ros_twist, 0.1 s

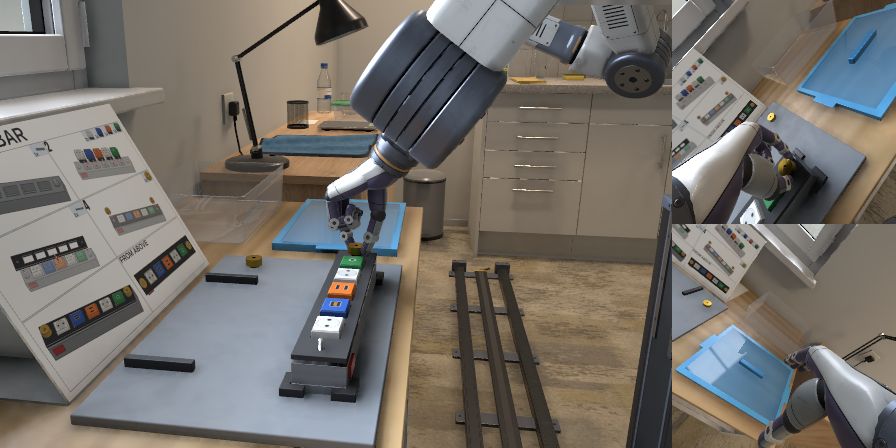R 309 -410 236, 0 0 -100, 100 0 0, 96, tips 15 -12 123, 21 106 124, 4 106 125, -13 107 122, -28 104 102. L 363 -62 74, -1 2 -100, -93 36 1, 8, tips 8 -31 125, 23 -62 125, 7 -44 70, -10 -41 62, -21 -40 56. Base. Camera 275 823 368, 13 -95 -28, -99 -14 0

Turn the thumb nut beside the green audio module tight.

right_twist: {linear: {x: 0.000, y: 0.000, z: 0.000}, angular: {x: 0.00, y: 0.00, z: 0.00}}
right_gripper: {position: 0.096}
right_thumb: {thumb_x: 0.000, thumb_y: 0.000, thumb_z: 0.000}
right_index: {index_x: 0.000, index_y: 0.000, index_z: 0.000}
right_middle: {middle_x: 0.000, middle_y: 0.000, middle_z: 0.000}
right_ring: {ring_x: 0.000, ring_y: 0.000, ring_z: 0.000}
right_little: {little_x: 0.000, little_y: 0.000, little_z: 0.000}
left_twist: {linear: {x: 0.000, y: 0.000, z: 0.000}, angular: {x: 0.00, y: 0.00, z: 0.00}}
left_gripper: {position: 0.000}
left_thumb: {thumb_x: -0.008, thumb_y: -0.017, thumb_z: 0.011}
left_index: {index_x: 0.000, index_y: 0.000, index_z: 0.000}
left_middle: {middle_x: 0.000, middle_y: 0.000, middle_z: 0.000}
left_ring: {ring_x: 0.000, ring_y: 0.000, ring_z: 0.000}
left_little: {little_x: 0.000, little_y: 0.000, little_z: 0.000}
cmd_vel: {linear: {x: 0.000, y: 0.000}, angular: {z: 0.00}}
